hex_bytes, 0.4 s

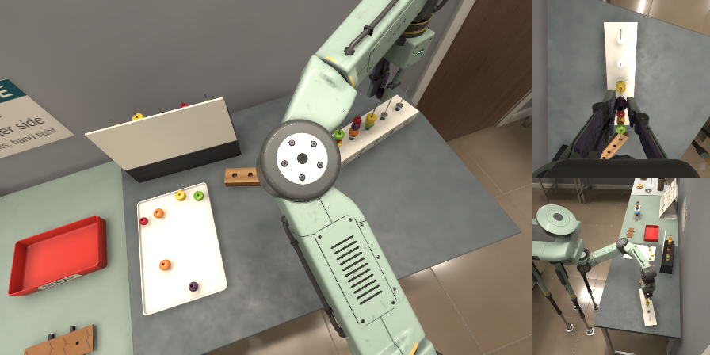R 219 455 457, -1 100 0, 54 0 -84, 18. Base. Camera 1486, -8 88 48, 100 10 0

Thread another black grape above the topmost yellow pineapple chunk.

8048079E4800800800DFE800800800
